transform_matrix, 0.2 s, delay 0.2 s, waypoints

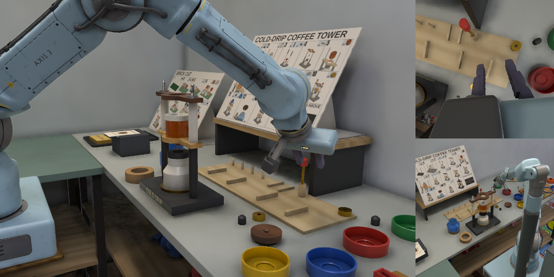R 671 -265 932, 55 28 -79, 45 -89 -1, 34. Camera 115 -840 1146, 48 85 -21, 87 -49 0
matrix: 0.707 0.448 0.547 0.671 0.348 -0.894 0.282 -0.265 0.616 -0.008 -0.788 0.932; gripper: 0.034

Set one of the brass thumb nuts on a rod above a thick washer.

matrix: 0.706 0.445 0.551 0.717 0.347 -0.896 0.278 -0.317 0.617 -0.005 -0.787 0.860
